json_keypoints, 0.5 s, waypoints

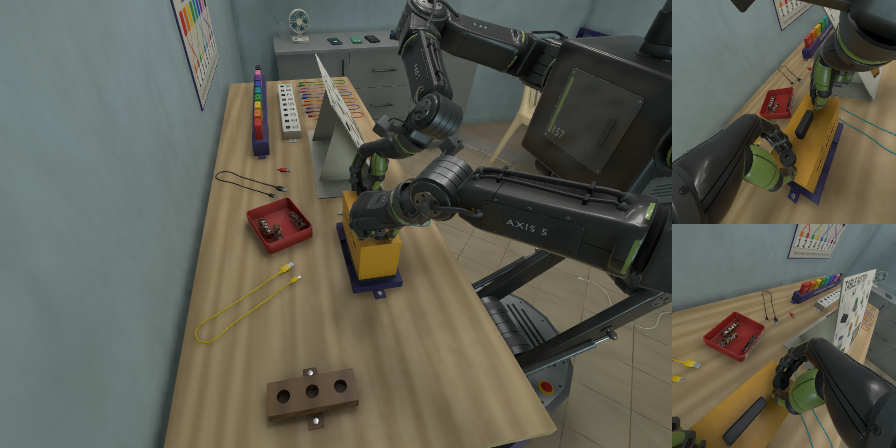R 509 -67 140, 26 13 -96, 39 -92 -2, 21, tips 14 29 124, 24 65 125, 5 66 125, -10 43 56, -22 42 51. L 512 69 140, -20 -23 -95, -76 65 0, 22, tips 15 -27 124, 23 -64 126, 6 -64 125, -10 -43 56, -22 -42 51. Base. Camera 671 503 566, -13 -73 -67, -98 18 0
{"right": {"points": [478.0, -82.4, 254.7, 501.2, -48.1, 140.2, 517.2, -86.2, 139.5], "thumb": [14.5, 28.9, 124.2], "index": [23.8, 64.7, 125.3], "middle": [5.4, 65.6, 125.2], "ring": [-10.1, 43.3, 55.7], "little": [-21.8, 41.7, 51.0]}, "left": {"points": [535.1, 96.4, 254.2, 495.6, 83.1, 139.6, 527.6, 55.5, 139.6], "thumb": [15.3, -26.8, 124.4], "index": [23.3, -64.4, 125.8], "middle": [6.3, -63.9, 125.1], "ring": [-9.8, -42.8, 56.1], "little": [-22.0, -42.1, 50.8]}, "base": [0.0, 0.0, 0.000]}

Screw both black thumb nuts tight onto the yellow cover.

{"right": {"points": [500.1, -105.2, 253.4, 485.0, -61.7, 139.9, 532.6, -76.4, 138.8], "thumb": [14.5, 24.8, 124.2], "index": [23.7, 68.0, 125.3], "middle": [5.5, 71.1, 125.5], "ring": [-10.2, 43.6, 55.5], "little": [-21.4, 41.6, 51.1]}, "left": {"points": [520.7, 102.4, 254.7, 484.1, 78.0, 140.1, 533.5, 60.7, 139.9], "thumb": [15.7, -23.0, 124.3], "index": [23.3, -71.4, 125.8], "middle": [6.3, -70.4, 125.0], "ring": [-9.7, -40.5, 64.1], "little": [-21.9, -39.6, 55.1]}}
